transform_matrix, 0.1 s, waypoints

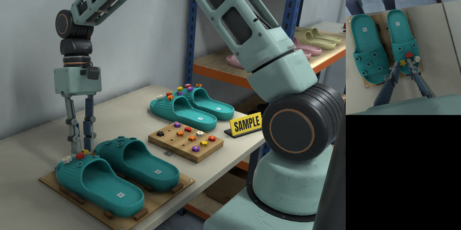R 508 86 79, -28 20 -94, -1 98 22, 26. Base. Camera -152 570 535, 57 -71 -42, -77 -64 5
matrix: -0.959 -0.013 -0.282 0.508 -0.073 0.977 0.203 0.086 0.272 0.215 -0.938 0.079; gripper: 0.026
base: 0.000 0.000 0.000

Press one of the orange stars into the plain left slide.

matrix: -0.960 -0.024 -0.277 0.509 -0.082 0.976 0.202 0.085 0.266 0.217 -0.939 0.080; gripper: 0.025
